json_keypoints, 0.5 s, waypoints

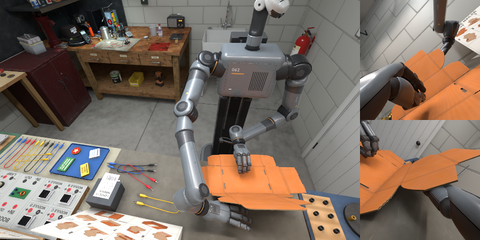R 674 -88 46, 0 24 -97, 3 97 24, 28, tips 57 103 74, 33 142 96, 6 153 101, -22 144 97. L 447 1 40, 80 10 -59, -58 -9 -81, 0, tips 17 -43 122, 24 -58 125, 6 -56 125, -13 -55 120. Base. Camera 920 -190 831, -70 -15 -70, -16 99 -4
{"right": {"points": [674.2, -116.6, 162.4, 673.4, -111.1, 40.2, 674.9, -64.4, 51.7], "thumb": [57.1, 103.0, 74.4], "index": [33.3, 142.4, 96.2], "middle": [5.6, 153.0, 101.3], "ring": [-21.9, 144.3, 97.3]}, "left": {"points": [350.9, -11.4, 111.1, 441.1, 0.2, 32.1, 452.8, 2.0, 48.3], "thumb": [16.9, -42.9, 122.4], "index": [24.4, -57.8, 125.4], "middle": [5.6, -55.9, 125.2], "ring": [-13.3, -55.2, 120.5]}, "base": [0.0, 0.0, 0.000]}

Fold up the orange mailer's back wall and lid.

{"right": {"points": [674.1, -116.3, 162.4, 673.4, -110.7, 40.2, 675.0, -64.4, 51.7], "thumb": [58.1, 103.7, 73.8], "index": [33.4, 142.4, 96.1], "middle": [5.6, 152.6, 101.0], "ring": [-22.1, 144.3, 97.4]}, "left": {"points": [254.9, 11.3, 113.2, 346.0, 28.1, 35.0, 364.4, 28.7, 64.2], "thumb": [16.9, -29.4, 123.3], "index": [25.1, -63.6, 124.4], "middle": [5.6, -63.8, 124.7], "ring": [-14.2, -63.9, 120.5]}, "base": [-0.1, 0.0, 0.000]}
